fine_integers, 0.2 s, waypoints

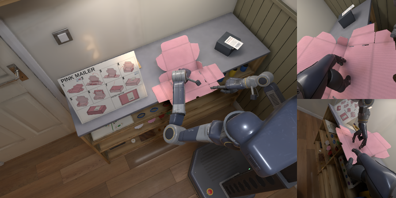R 359 -62 860, 9 8 -99, 69 72 12, 0, tips 28 83 88, 27 143 97, 6 40 64, -9 38 58, -21 38 54. L 542 116 857, 1 0 -100, -64 77 -1, 52, tips 15 -37 119, 21 -106 124, 2 -103 125, -9 -37 58, -21 -38 54. Base. Camera -21 584 1961, 44 -17 -88, -43 -90 -4
35896,-6189,86041,11519,28656,1700,0,2792,8348,8761,2651,14321,9695,554,3986,6370,-939,3798,5836,-2118,3789,5426,54180,11574,85651,-10615,29467,-62,5214,1488,-3746,11935,2095,-10611,12406,171,-10310,12500,-947,-3745,5815,-2115,-3790,5437,0,0,0

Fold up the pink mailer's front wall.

34462,-3308,82358,11519,27926,3673,0,2766,8379,8771,2646,14323,9692,555,3989,6362,-949,3796,5845,-2077,3749,5489,54034,11633,84894,-10700,29631,365,5293,1498,-3735,11937,2108,-10631,12408,136,-10373,12608,-961,-3744,5821,-2037,-3820,5485,-25,-13,-1
